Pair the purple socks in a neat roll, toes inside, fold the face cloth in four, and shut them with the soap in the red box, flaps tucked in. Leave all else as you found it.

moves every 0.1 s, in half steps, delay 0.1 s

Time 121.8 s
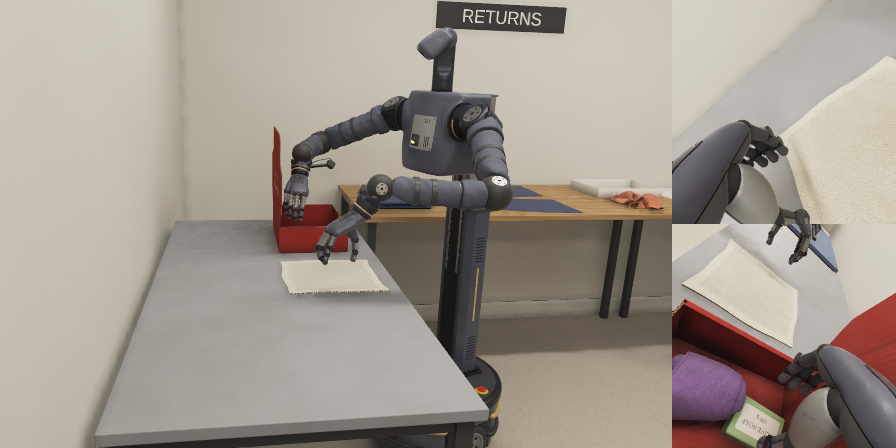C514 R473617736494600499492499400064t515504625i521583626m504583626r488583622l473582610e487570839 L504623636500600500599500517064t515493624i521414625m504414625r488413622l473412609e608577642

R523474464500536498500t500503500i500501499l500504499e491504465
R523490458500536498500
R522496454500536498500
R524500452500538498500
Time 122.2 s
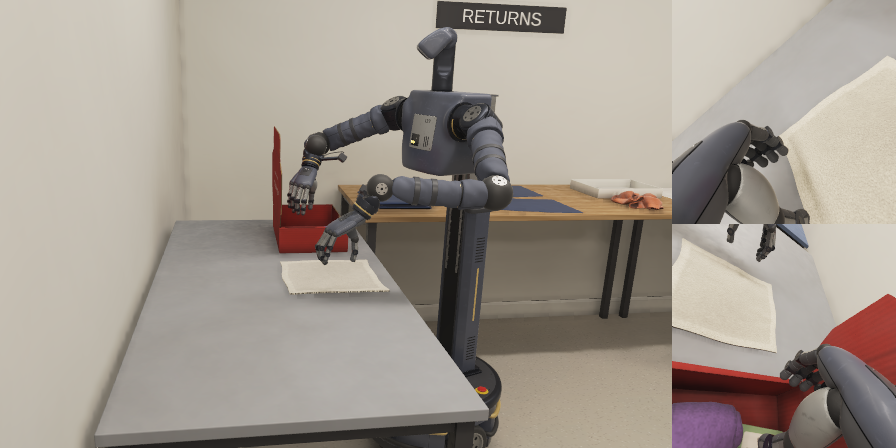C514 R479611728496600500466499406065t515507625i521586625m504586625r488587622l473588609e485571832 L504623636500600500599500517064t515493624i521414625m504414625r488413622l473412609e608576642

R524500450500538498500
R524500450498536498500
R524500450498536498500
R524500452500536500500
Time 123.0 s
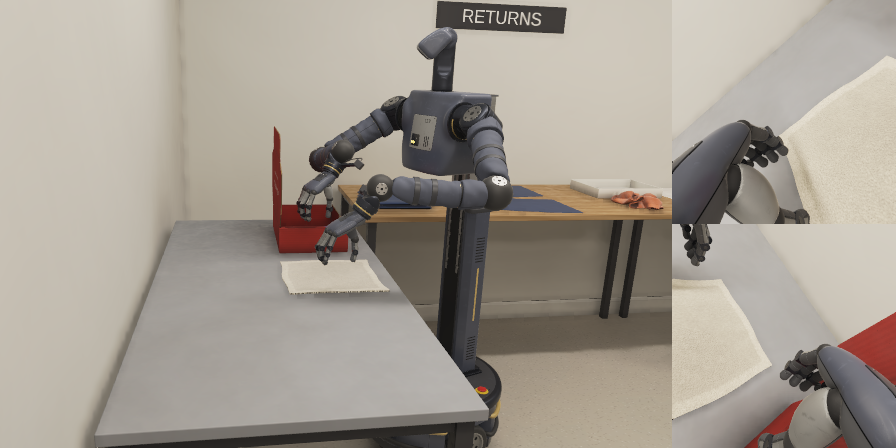C514 R489611705499600500420500439064t515507625i521586625m504586625r488587622l473589609e489581800 L504623636500600500599500517064t515493624i521414625m504414625r488413622l473412609e608576642

R522504452498536500500
R520516450498536498500
R518530448500536498500
R516548449500536500500e540498428
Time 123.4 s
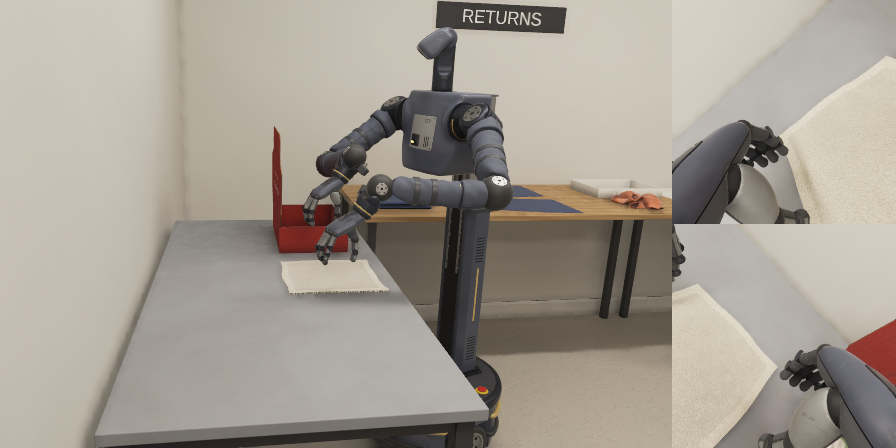C514 R494614694500600500407500464064t515507625i521586625m504586625r488587622l473589609e496582783 L504623636500600500599500517064t515493624i521414625m504414625r488413622l473412609e608576642

R510558451500534502500e529482435
R504538470500522502500e517484460
hold
hold
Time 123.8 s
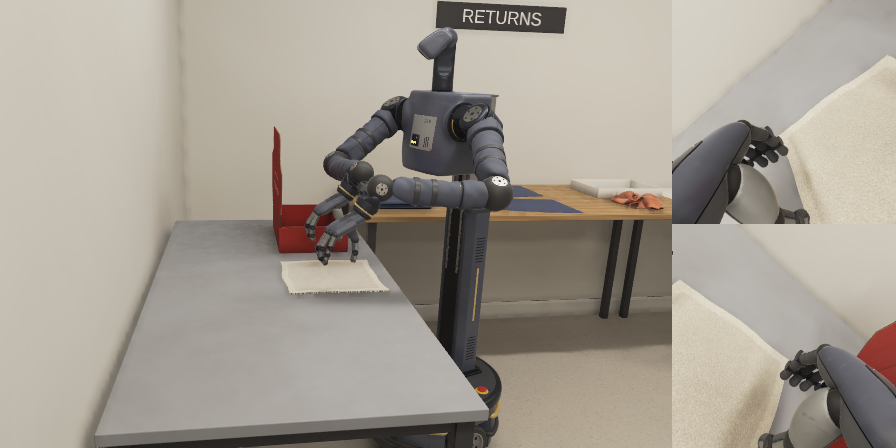C514 R495623686500600501401500483064t515507625i521586625m504586625r488587622l473589609e503580769 L504623635500600500599500517064t515493624i521414625m504414625r488413622l473412609e608576642

hold
hold
hold
R500530498t500504500i500495500m500495500r500495500l500494500e496494500 L500530498t500493500i500505500m500505500r500505500l500504500
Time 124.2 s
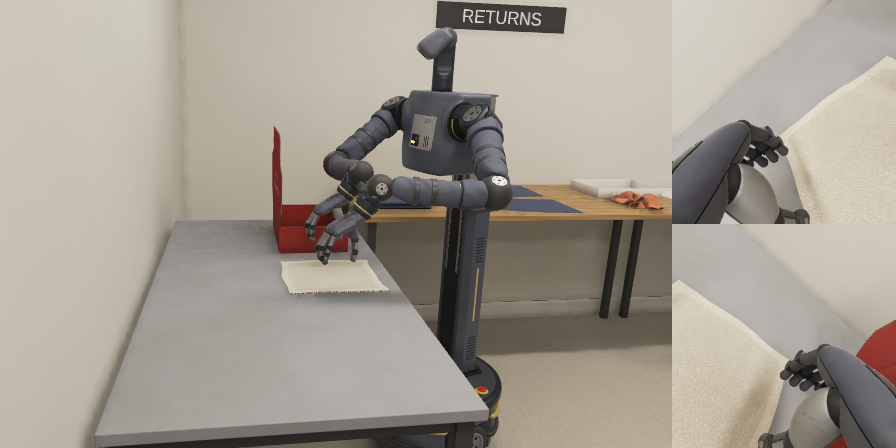C514 R495623686500600500401500483064t515507625i521586625m504586625r488587622l473589609e503580769 L504623636500600500599500517064t515493624i521414625m504414625r488413622l473412609e608576642

R500560498e494490498 L500558500
R498568500t500504500i500495500m500495500l499495500e498496498 L500570502i500505500m500505500r500505500l500504500
R500564500t500504500i500495500m500495500r499495500l499495500e506508500 L500566500t500495500i500505500m500505500r500505500l500504500
R502554500t500504500i500495500m500495500r499495500l500494500 L500554500i500505500m500505500r500505500l500504500
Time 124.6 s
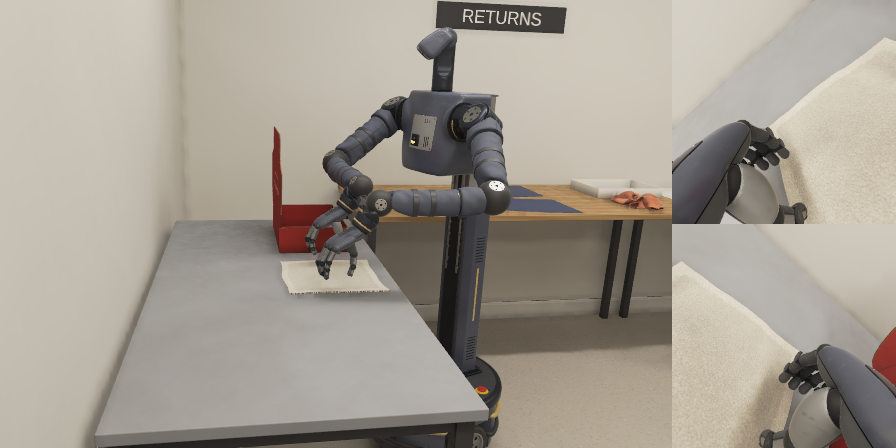C514 R495635686500600500401500484055t515511625i521581625m504581626r488582622l473582609e502579769 L504635635501600500599499517053t515487624i521419625m504419625r488418622l473416609e607580644

R500540500t500504500i500495500m500495500r500495500l500494500 L502540500t500496500i500505500m500505500r500505500l500504500
R500520500t500504500i500495500m500495500r500495500l500494500 L500520500t500497500i500505500m500505500r500505500l500504500
Rt500504500i500495500m500495500r500495500l500495500 Lt500496500i500505500m500504500r500505500l500504500
Rt500505500i500495500m500495500r500494500l500495500 Li500505500m500504500r500505500l500504500
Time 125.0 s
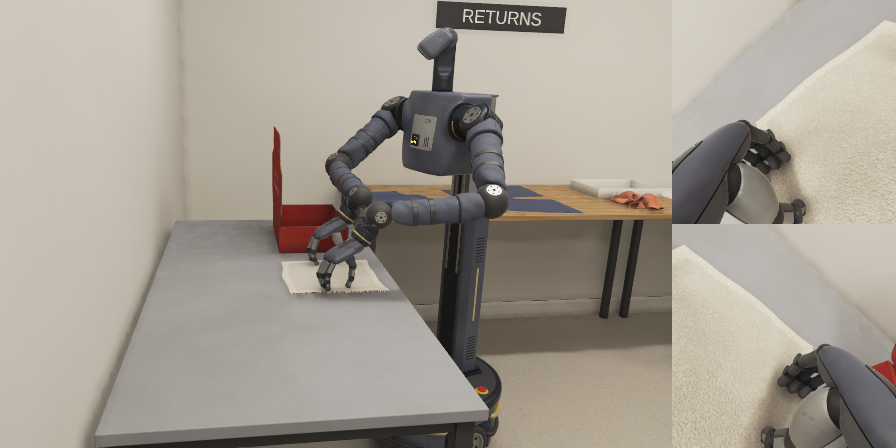C514 R495641686500600500401500483046t516514625i521575625m504575625r487575622l472574609e504582769 L504641635500600500599500517043t515483624i521425625m504425625r488425622l473422609e607583646

Rt499505500i500495500m500495500r500494500l500495500 L500508500t500496500i500505500m500504500r500505500l500504500
Rt500506500i500495500m500495500r500494500l500495500 L502506500t500496500i500505500m500504501r500505500l500504500
Rt500506500i501495500m500495500r500494500l500495500 Lt500496500i500505500m500504501r500505500l500504500
Rt500507500i500495500m500495500r500494500l500495500 Lt500496500i500506500m500504500r500505500l500504500
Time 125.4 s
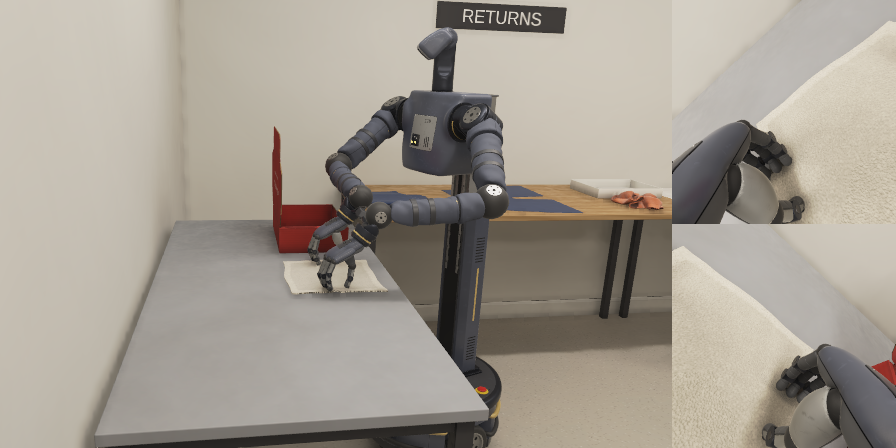C514 R496641686500600500401500483037t515517625i521569625m504569625r487568622l472568609e504582769 L504641635500600500599500517035t515480624i521430626m504430625r488431622l473427609e607583646

Rt500507500i500495500m500495500r500494500l500495500 Lt500495500i500506500m500505500r500505500l500504500
R498506500500500500500t500507499i500495500m500495500r500494500l500495500 Lt500495500i500506500m500505500r500505500l500505500
Rt500508499i500495500m500495500r500494500l500495500 Lt500495500i500506500m500505500r500505500l500505500
Rt500508499i500495500m500495500r500494500l500495500 Lt500495500i500507500m500505500r500505500l500505500
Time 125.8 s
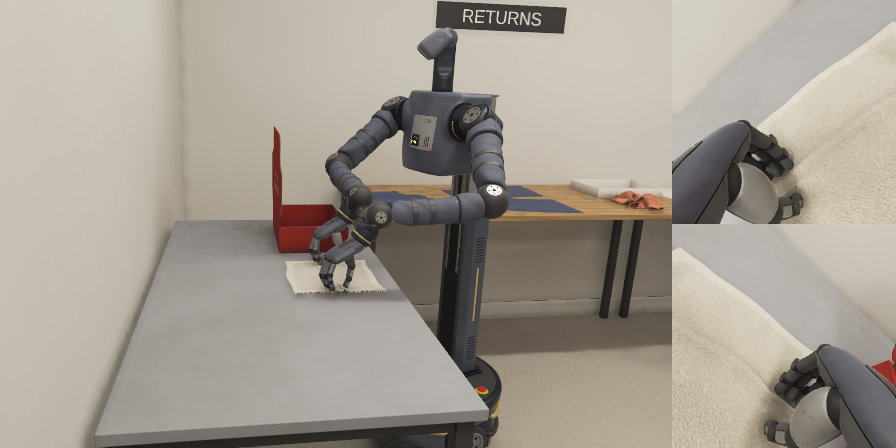C514 R496641686500600500401500483026t515522625i521564625m504563625r487560622l472562609e504582769 L504641635500600500599500517025t515476624i521436626m504436625r488437622l473432609e607583646

Rt500506500i500495500m500495500r500494500l500495500 Lt500495500i500507499m500505500r500506500l500506500
Rt500505500i500494500m500495500r500494500l500495500 Lt500494500i500507499m500505500r500506500l500506500
Rt500505500i500494500m500495500r500494500l500495500 Lt500494500i500507500m500505501r500506500l500506500
Rt500506500i500494500m500495500r500494499l500495500 Lt500494500i500505500m500504500r500506500l500506500
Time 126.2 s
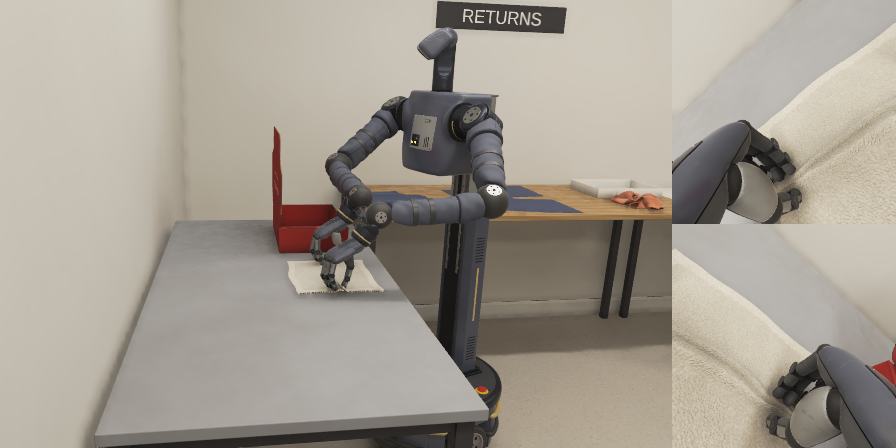C514 R495641686500600500401500483015t515528625i521558626m504558625r487554622l472556609e504582769 L504641635500600500599500517015t515471625i521442625m504441625r488444622l472439610e607583646

R500508502t500506500i500494500m500495500r500495499l500495500 Lt499493499i500507499m500505500r500506500l500506500
Rt500507500i500493499m500495500l500496500 Lt499492499i500508498m500506499r500506500l500506500
Rt500508499i500492498m500495500 Lt500496499m500505500l500506500
Rt500503499i500496499m500494500 Li500501500m500505500l500505500
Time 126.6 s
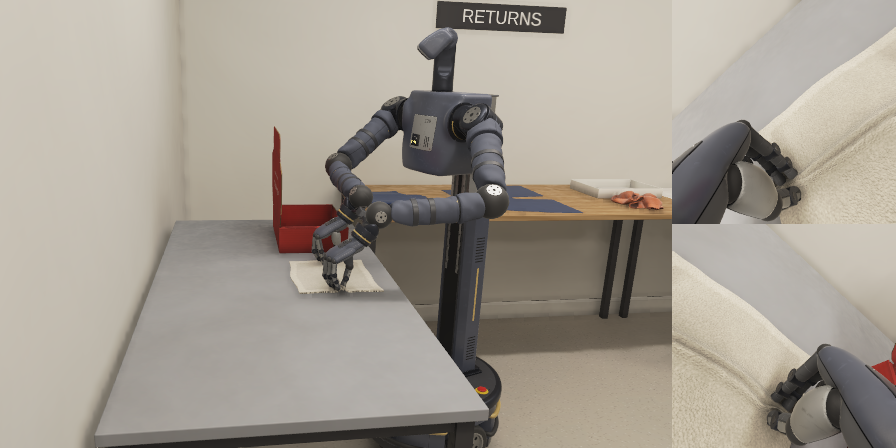C514 R496641686500600499401499483006t515531625i521552626m504552626r487548621l472550609e504582769 L504641635500600500599500517006t515469625i521448626m504448625r488452622l472447610e607583646

R498506500t501516496i499491497m501497498 L500508500m500505500
R496494500t502526491i499487494m501495496 L498496500t500484496i499506498m500502499
R492478501t503535486i498482492m501493495 L494478498t502474491i498512495m501504497
R482456497 L484456497t503466486i498517492m501506495
